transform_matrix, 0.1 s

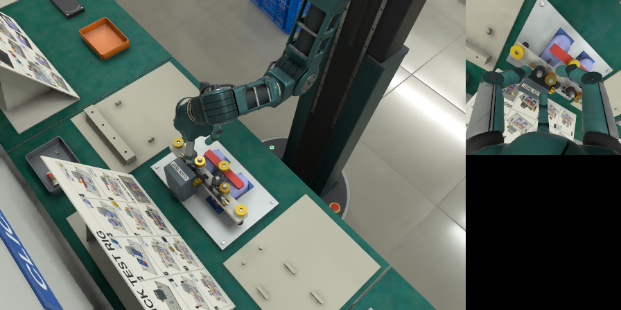R 420 -62 150, 1 -4 -100, -13 99 -4, 56, tips 0 -32 153, 28 16 152, -39 22 154. Base. Camera 732 405 1051, -35 -37 -86, -76 65 3
matrix: -0.991 -0.130 0.011 0.420 -0.130 0.991 -0.040 -0.062 -0.005 -0.041 -0.999 0.150; gripper: 0.056; thumb: 0.000 -0.032 0.153; index: 0.028 0.016 0.152; middle: -0.039 0.022 0.154
base: 0.000 0.000 0.000

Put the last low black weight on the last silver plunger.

matrix: -0.989 -0.127 0.072 0.377 -0.130 0.991 -0.038 -0.055 -0.066 -0.047 -0.997 0.169; gripper: 0.049; middle: -0.029 0.016 0.153
